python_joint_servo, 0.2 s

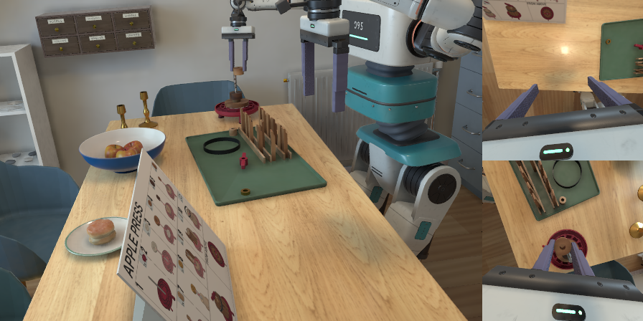R joints 51 102 -51 78 -71 89 -76, 325 -626 229, 12 18 -98, 83 -56 0, 41. L joints 117 60 -90 101 108 -109 44, 420 320 356, 0 0 -100, 0 -100 0, 128. Torso joints 377. Base. Camera 863 1198 640, -25 -88 -40, -95 30 -6
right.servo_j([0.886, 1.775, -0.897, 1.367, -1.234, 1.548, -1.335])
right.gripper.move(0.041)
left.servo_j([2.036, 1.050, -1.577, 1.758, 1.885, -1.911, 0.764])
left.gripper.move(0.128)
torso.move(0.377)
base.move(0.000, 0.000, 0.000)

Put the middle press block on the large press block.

right.servo_j([0.878, 1.683, -0.814, 1.155, -1.324, 1.631, -1.450])
right.gripper.move(0.031)
